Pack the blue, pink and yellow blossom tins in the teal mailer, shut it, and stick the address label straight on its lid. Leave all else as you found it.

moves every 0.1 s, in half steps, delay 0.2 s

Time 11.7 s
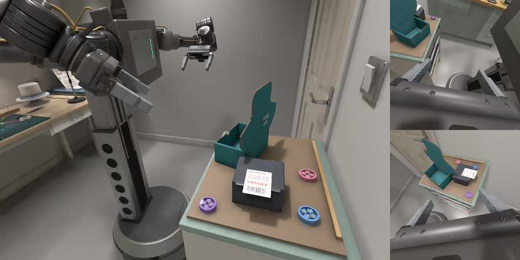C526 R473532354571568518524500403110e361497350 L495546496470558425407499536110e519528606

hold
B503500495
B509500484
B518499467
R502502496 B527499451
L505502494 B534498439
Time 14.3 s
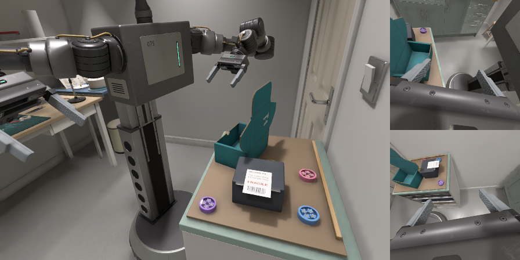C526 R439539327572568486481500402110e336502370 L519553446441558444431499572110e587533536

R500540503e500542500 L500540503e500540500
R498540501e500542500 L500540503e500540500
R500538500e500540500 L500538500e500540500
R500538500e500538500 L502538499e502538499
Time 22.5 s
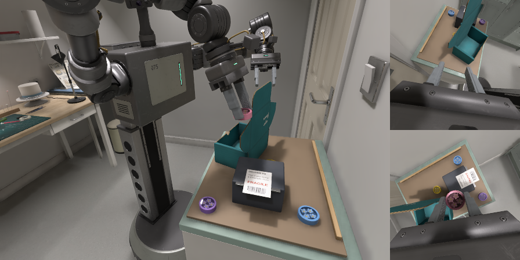C526 R524550367532592478443501418043e448474355 L563556446485571431402500521050e586532549

R507562598507504510500
R520570593507502510500
R528574587507502510500
R534574574507500510500
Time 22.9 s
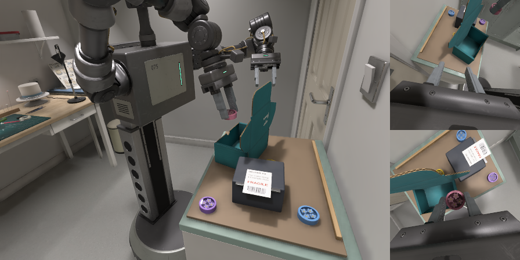C526 R521560387526594480438500421043e460473363 L563557446486571431402500521050e586532549

R537572565508498507500
R531560544506496505500
R522544526505496504500e536528518
R509522508e516514508
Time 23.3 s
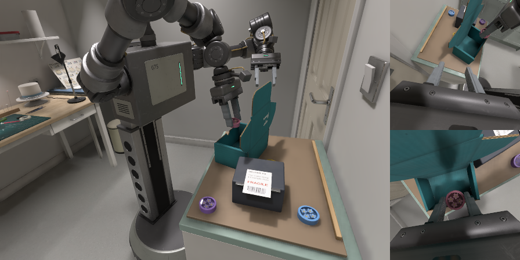C526 R527574403519597484438499421043e478481371 L563557446486571431402500521050e586532549

R501506502500498500500e504504502
R498500501
hold
hold
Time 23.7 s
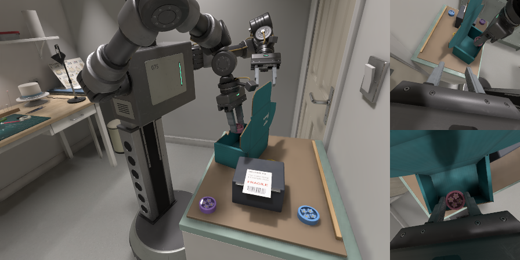C526 R530581407518597486440500420043e483485373 L563557446486571431402500521050e586532549

hold
R500516500
R500534503
R501554504
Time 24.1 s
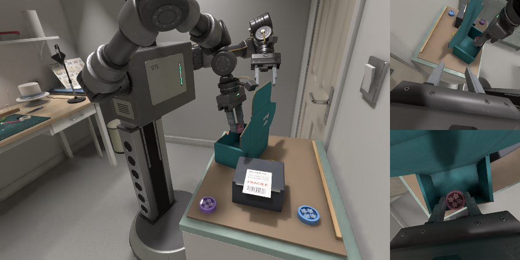C526 R530581407518597486440500420043e483485374 L563557446486571431402500521050e586532549

R504564505
R504566505
R502558503
R501546502
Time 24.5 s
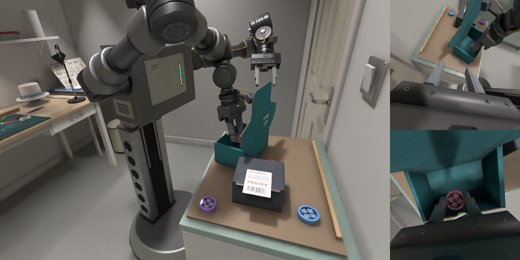C526 R531592408518597486440500420043e488492374 L563557446486571431402500521050e586532549

R501532502500500500510e512520503
R500518500500500500508e507510502
Re501500502
hold
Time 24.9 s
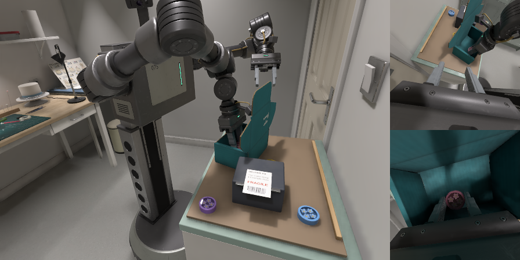C526 R531601408518597486440499420047e492499374 L563557446486571431402500521050e586532549

hold
hold
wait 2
R497480502
R495458504
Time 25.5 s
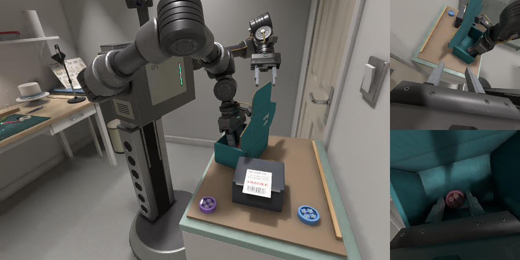C526 R531601408518597486440500420051e492499374 L563557446486571431402500521050e586532549

R492430506
R489412506
R484402499499492496500
R481402489498482494500
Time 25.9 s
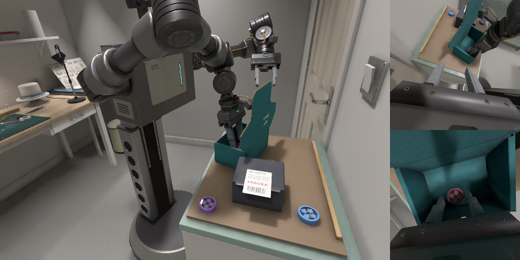C526 R530593409518597486440500420051e489494374 L563557446485571431402500521050e586532549

R473406468494474492500e420432471
R470416447494468492500e409444456
R472424433494466489500
R477436424496464488500
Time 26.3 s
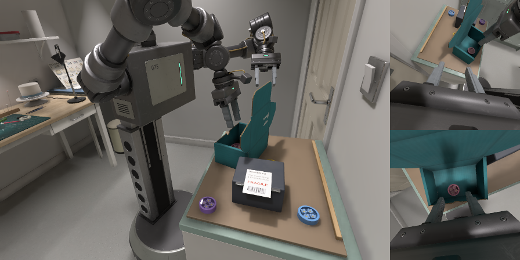C526 R526574406523596486449500414051e477480371 L563557446485571431402500521050e586532549

R485446418497464490500
R493454415497464490500
R500462414497464490500
R506468415497462490503
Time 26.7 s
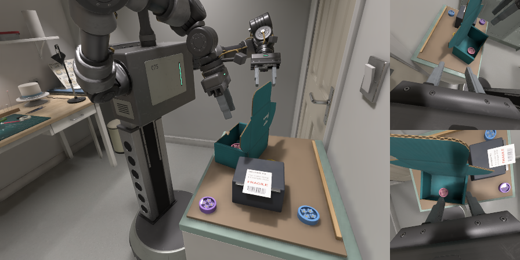C526 R522560392534594491472500404051e456475357 L563556446485571431402500521050e586532549

R514476416500462490500e434532450
R518484415500462490504
R524492416501462492500
R531498419501462492505
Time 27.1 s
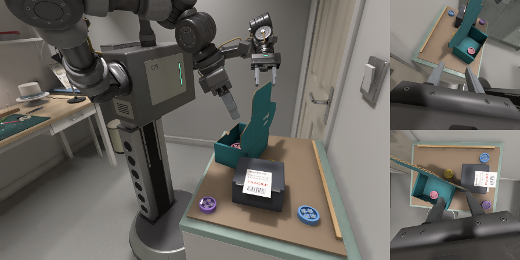C526 R523553374542591500498501400051e440481345 L563556446486571431402500521050e586532549

R536506422501462492500
R538512425500462493500
R543520427500462493500
R545526430502462493500
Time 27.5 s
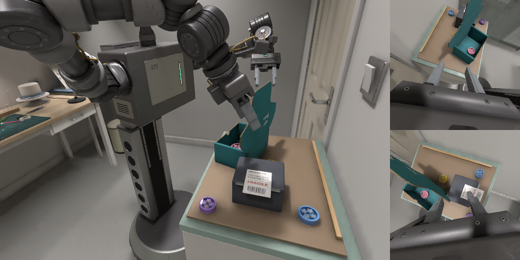C526 R529552358545588513525501403056e435489338 L563556446486571431402500521050e586532549

R547536436502462493500
R548544438501462494500
R552554443501464494500
R554562449502464496500
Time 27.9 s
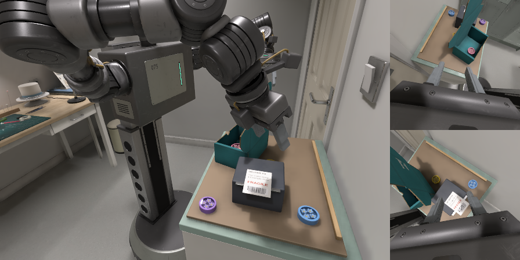C526 R538557343544586526550501413056e443496337 L563556446486571431402500521050e586532549

R553574457502462496500
R549582465500462497500
R540586480500466497500
R532580493499472498500
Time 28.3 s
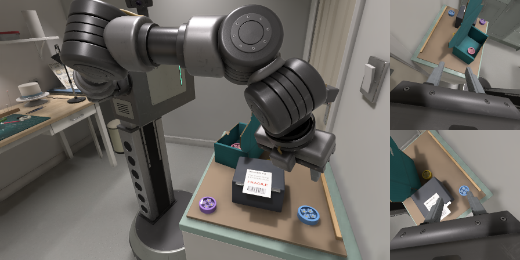C526 R548570333537584539571501429056e464505342 L563556446486571431402500521050e586532549

R518562501499480498500
R509542506499486498500
R504520505
R501508502
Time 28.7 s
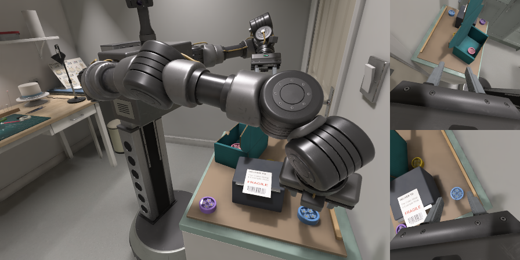C526 R555586331529584546584501446056e480521349 L563557446486571431402500521050e586532549

hold
hold
hold
R504516505
R507534510
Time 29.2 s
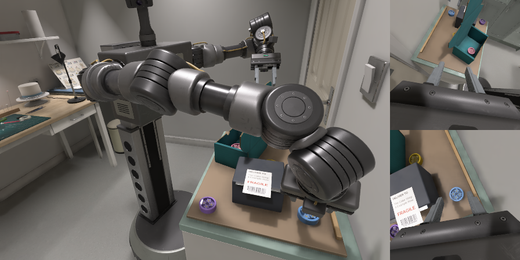C526 R555589331528584546586500448056e482523350 L563557446486571431402500521050e586532549

R508548514
R511550514500500500497
R508544514500500500497
R506536511
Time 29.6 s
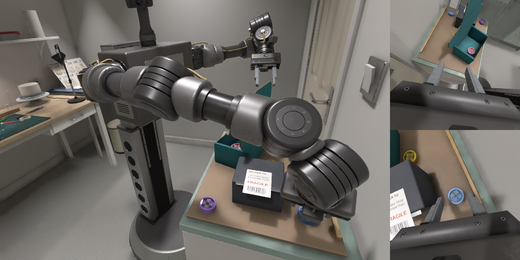C526 R557596333528584546586500448056e483527350 L563557446486571431402500521050e586532549

R504518505
hold
hold
R497500500500500500485
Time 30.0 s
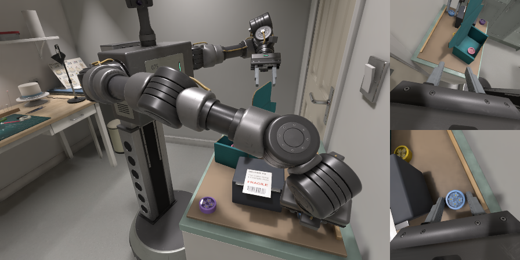C526 R558602335528584546586500448053e484531351 L563556446486571431402500521050e586532549

hold
hold
hold
R500500500500500500495
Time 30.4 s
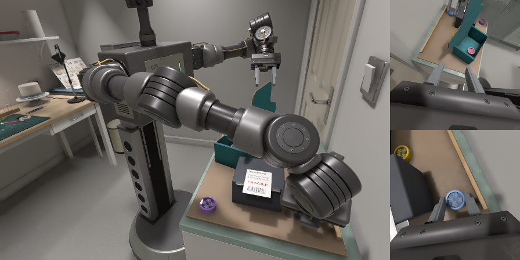C526 R558602335528584546586500448043e484531351 L563557446486571431402500521050e586532549

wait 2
R500480500
R501456502
R504426502500504500500
R503408508500506503500
R497394515499510506500
R487394525499510506500
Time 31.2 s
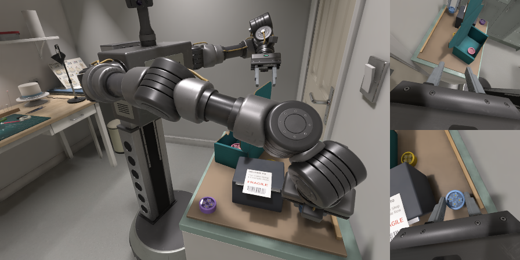C526 R558594335528584546585500447043e483526351 L563557446485571431402500521050e586532549

R473398533499510506500
R458404540499510506500
R445416547499512506500
R436424551500512503500
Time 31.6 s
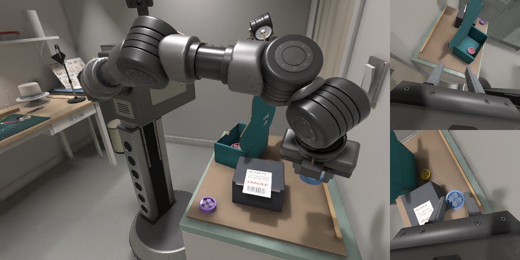C526 R556573339529585543581502441043e476507350 L563557446485571431402500521050e586532549

R428438557500510503500
R423450564498510504500
R423464571499510506500e412478474
R424474576498510504500
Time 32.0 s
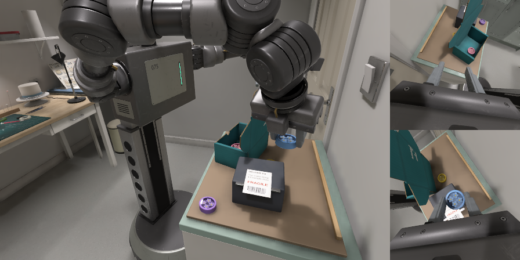C526 R544557350530587540576503435043e458492345 L563557446485571431402500521050e586532549

R428486583500510503500
R433496587500510503500
R443510594500510503500
R457520598498508504500
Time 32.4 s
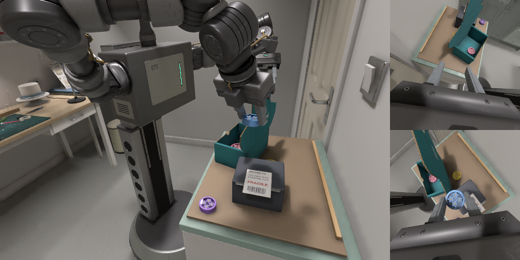C526 R528552365531588535571503429043e441489340 L563556446485571431402500521050e586532549

R477534601497508502500e514496505
R494544600498508501500e540496512
R516552593498508501500e565500519
R531558587498506501500e586506527
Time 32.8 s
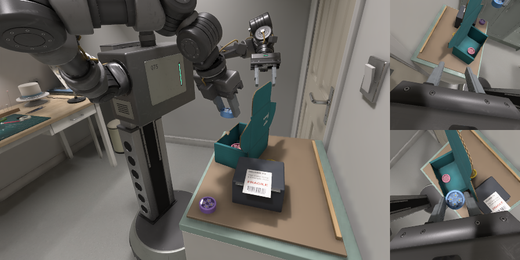C526 R519555384532589531566503425043e437489339 L563556446486571431402500521050e586532549

R550560578497504500500
R559558571499504498500
R567558562499502498500
R568554549
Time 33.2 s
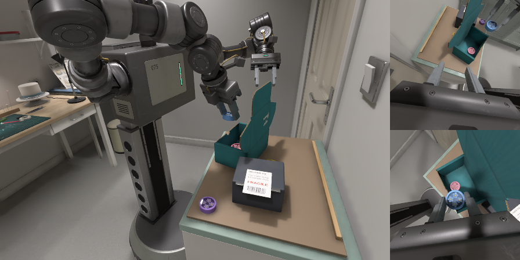C526 R524567402533590528562502422043e453489344 L563556446486571431402500521050e586532549

R554546534499500498500
R537534519498500497500
R519518508
hold
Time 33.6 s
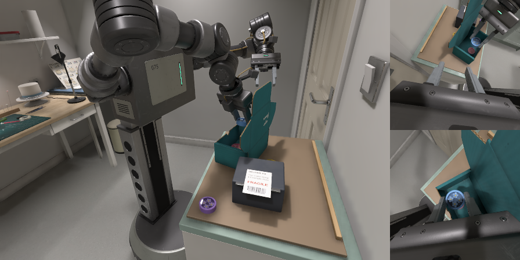C526 R537578413534590527561501421043e471496352 L563557446486571431402500521050e586532549

hold
hold
hold
R502516499
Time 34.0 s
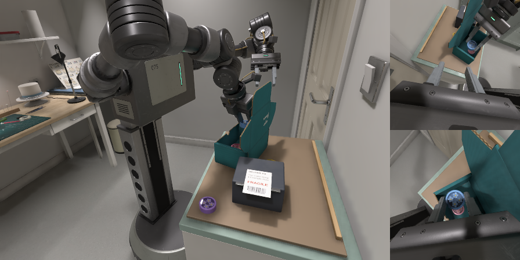C526 R539580414535590527561500421043e474497353 L563556446486571431402500521050e586532549

R503534498e512520499
R503554498e516530498
R504562499
R506566501
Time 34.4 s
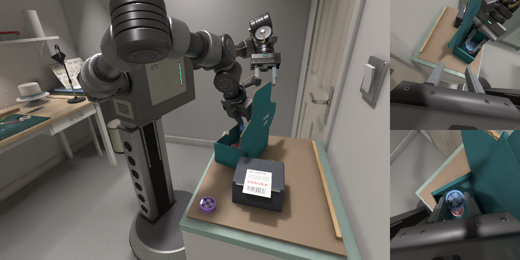C526 R540585414535590526562500421043e475499353 L563556446486571431402500521050e586532549

R506560501
R503546500
R503532500500500500510
R502516499500500500508
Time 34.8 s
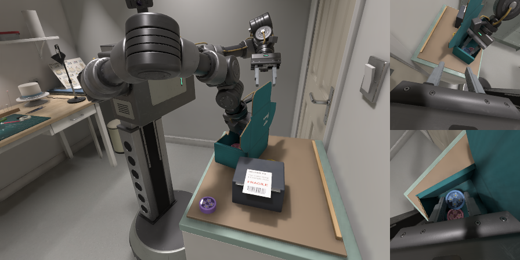C526 R541597414534590527562500421043e479508353 L563557446486571431402500521050e586532549

hold
hold
hold
hold
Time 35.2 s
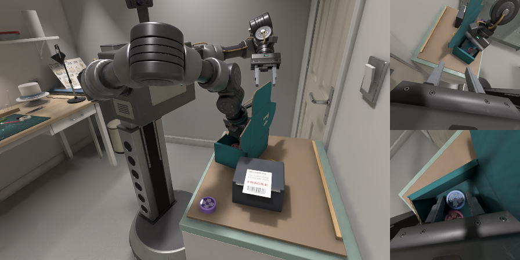C526 R541601414534590527562500421051e481511353 L563557446486571431402500521050e586532549

hold
R495480496 L509496486503502500500
R488458491 L520492470507504500500e507478457
R482432483 L528488448513510497500e510450437
R474416479 L534484429518516497500e505422418
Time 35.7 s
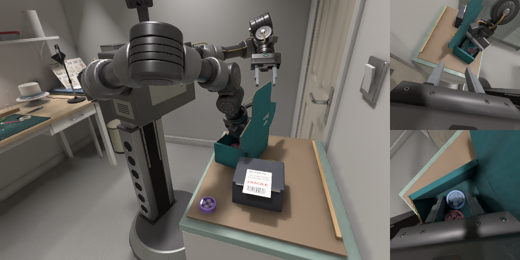C526 R541599414534590527562500421051e480511352 L564556446485571431402500521050e586532547

R465406474500506500500 L537484414519522495500e499414397
R453406471500514497500 L534486403518526494500e490414379
R438420459501520494500 L525492398515528493500e481424366
R429436446502524493500 L515498395512530493504e468428363
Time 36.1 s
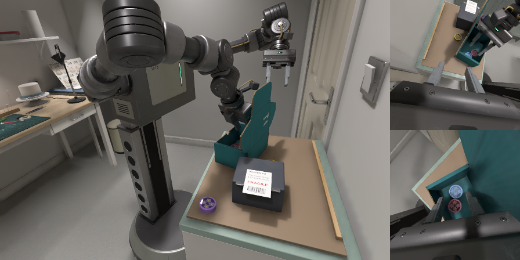C526 R536583410535590526560500420051e471499350 L571554432479578441405499532050e587519531

R429450431504522489500 L503510395510534493500e460446362
R434456420505520486500 L490522394508536494507
R441464409506514485500e361518447 L476540403505538496500
R447468405508508484500e355536452 L465554411500538497500
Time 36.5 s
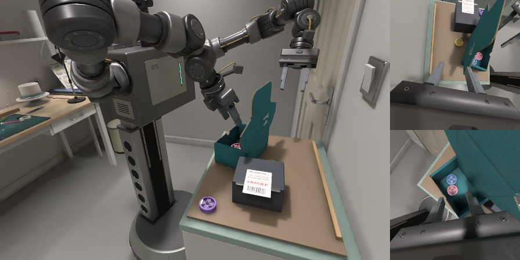C526 R523569399544587521547498412051e450491342 L575553412471584455414498551050e582505504

R449470403509502483500 L457566427497538500500
R448474409509498483500 L455572441495538504500
R446474416509494483500 L455580454494538505500
R448478426511492484500 L455582464492536506500
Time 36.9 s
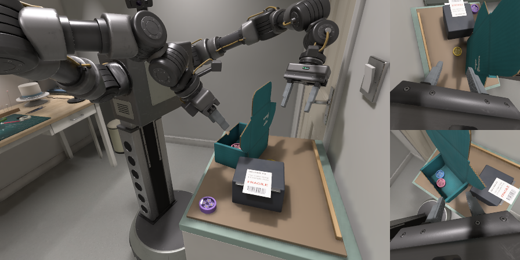C526 R512562380555580523541498409051e421498332 L568563394462586465431499572057e572505478

R459482443509492488500 L458580474492532509500
R471486462505492494500 L465574481493528510500
R487492483 L476558488494522509500
R496498495 L484542495496514505500
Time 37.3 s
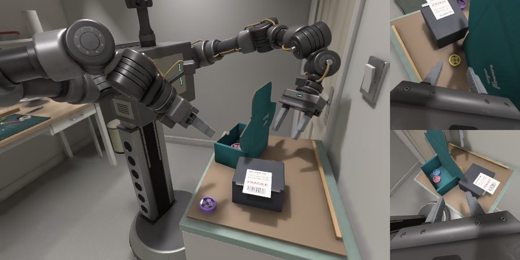C526 R501558364562572531545500411051e397512329 L559579385450582473452499588057e567515465

R501500502500500500500 L492520499497506502500
R500500503 L496508501498502501500
hold
hold
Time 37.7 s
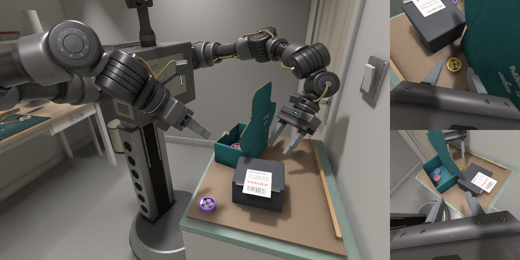C526 R500557362562571533547500412051e394513329 L555589384443579477462500593057e564521460

hold
L495516496
L489532496
L482546493
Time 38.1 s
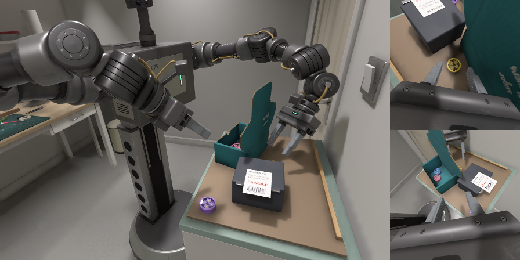C526 R499557362562571533547500412051e394514329 L555589384443579477462500593057e564522460

L482548493500500500497
L482544493
L488534494
L493518498
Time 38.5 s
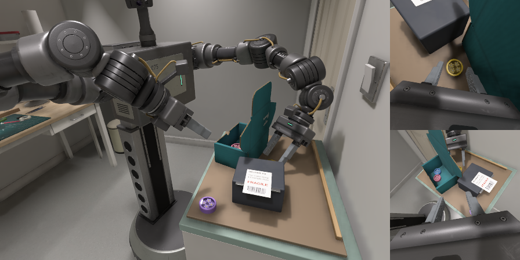C526 R499557362562571533547500412051e394514329 L552598382443579477462500593054e564527459

hold
L501500502
L501500502500500500484
hold
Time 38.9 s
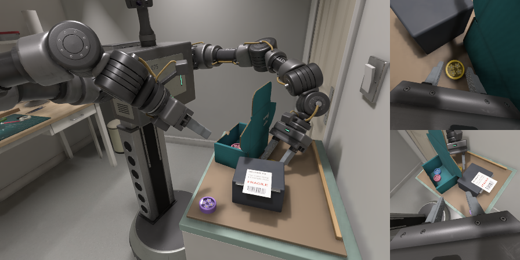C526 R499557362562571533547500412051e394514329 L550601382443579477462500593054e564530458

L500500500
hold
hold
hold
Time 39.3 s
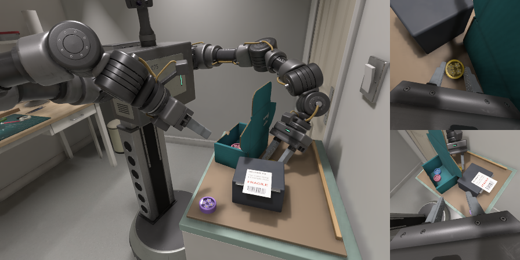C526 R499557362562571533547500412051e394514329 L551602382443579477462500593043e564530458

L500500500500500500495
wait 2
L515486506
L530470513502496499500
L547452519502486496500
L554440521502476493500
L559428531503466490500
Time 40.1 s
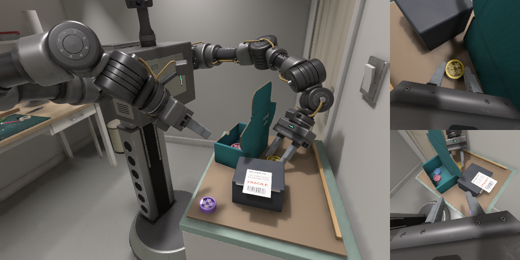C526 R499557362562571533547500412051e394514329 L554598383444579476461500592043e564528459

L555422536506464491500
L553416543506462491500e540456575
L544416547507462492500
L537416555507462492500
